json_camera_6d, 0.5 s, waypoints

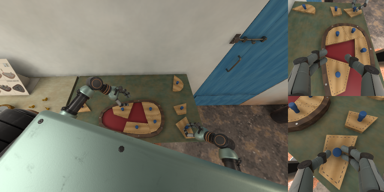R 303 226 725, -39 -2 92, 78 -54 32, 24, tips 0 -21 146, 12 20 147, -12 21 146. L -113 29 698, 63 41 66, -3 86 -51, 44, tips 0 31 146, 12 -30 146, -12 -30 146. Base. Camera 776, 0 -51 -86
{"right": {"position": [0.303, 0.226, 0.725], "rotation": [-0.491, -0.843, -0.221, 0.781, -0.538, 0.317], "gripper": 0.024, "thumb": [0.000, -0.021, 0.146], "index": [0.012, 0.020, 0.147], "middle": [-0.012, 0.021, 0.146]}, "left": {"position": [-0.113, 0.029, 0.698], "rotation": [0.777, -0.302, -0.553, -0.026, 0.861, -0.507], "gripper": 0.044, "thumb": [0.000, 0.031, 0.146], "index": [0.012, -0.030, 0.146], "middle": [-0.012, -0.030, 0.146]}, "base": [0.000, 0.000, 0.000]}

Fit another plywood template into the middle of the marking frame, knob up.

{"right": {"position": [0.303, 0.226, 0.725], "rotation": [-0.481, -0.849, -0.220, 0.790, -0.529, 0.310], "gripper": 0.015, "thumb": [0.000, -0.017, 0.146], "index": [0.012, 0.018, 0.147], "middle": [-0.012, 0.013, 0.146]}, "left": {"position": [-0.113, 0.029, 0.697], "rotation": [0.776, -0.299, -0.556, -0.038, 0.857, -0.514], "gripper": 0.044, "thumb": [0.000, 0.032, 0.146], "index": [0.012, -0.030, 0.146], "middle": [-0.012, -0.029, 0.146]}, "base": [0.000, 0.000, 0.000]}
